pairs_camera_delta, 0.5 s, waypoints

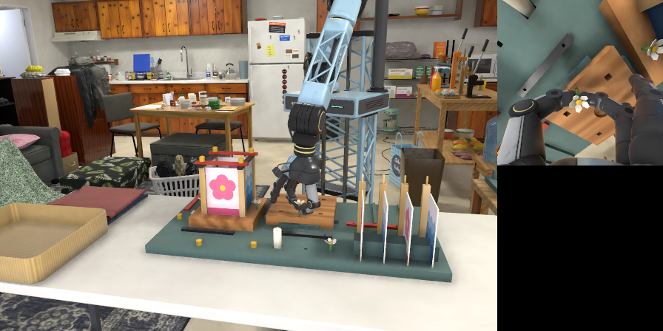R 149 129 1235, -4 92 38, -48 -35 80, 1, tips 0 -16 157, 30 94 177, 0 8 160, -30 94 176. Base. Camera 542, -3 -96 -27

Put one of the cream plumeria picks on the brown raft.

position x=+0 y=+7 z=+2 rotation rx=-0.3 ry=+0.6 rz=-0.2 grip=-1 thumb thumb_x=+0 thumb_y=+4 thumb_z=-2 index index_x=+0 index_y=+0 index_z=+0 middle middle_x=+0 middle_y=-7 middle_z=-3 ring ring_x=+0 ring_y=+0 ring_z=+0 | base forward=+0 left=+0 turn_left=+0.0
